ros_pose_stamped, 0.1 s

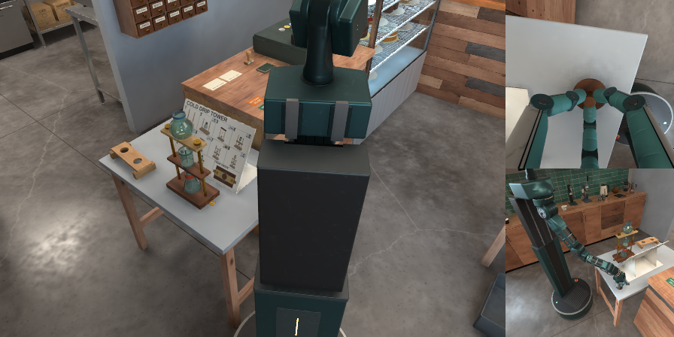R 585 97 33, 9 2 -100, -82 -56 -8, 12, tips 0 -15 152, 12 7 152, -13 7 152. Base. Camera -673 26 1181, 74 12 -66, 13 -99 -3
pose: {position: {x: 0.5853, y: 0.0971, z: 0.0328}, orientation: {x: -0.884, y: 0.466, z: -0.037, w: 0.028}}
gripper: {position: 0.0123}
thumb: {thumb_x: 0.0000, thumb_y: -0.0146, thumb_z: 0.1519}
index: {index_x: 0.0122, index_y: 0.0070, index_z: 0.1524}
middle: {middle_x: -0.0128, middle_y: 0.0074, middle_z: 0.1523}
base: {forward: 0.0000, left: 0.0000, turn_left: 0.000}

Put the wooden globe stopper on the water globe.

pose: {position: {x: 0.5853, y: 0.0971, z: 0.0407}, orientation: {x: -0.884, y: 0.466, z: -0.037, w: 0.028}}
gripper: {position: 0.0000}
thumb: {thumb_x: 0.0000, thumb_y: -0.0067, thumb_z: 0.1482}
index: {index_x: 0.0011, index_y: 0.0000, index_z: 0.1458}
middle: {middle_x: -0.0018, middle_y: 0.0014, middle_z: 0.1464}
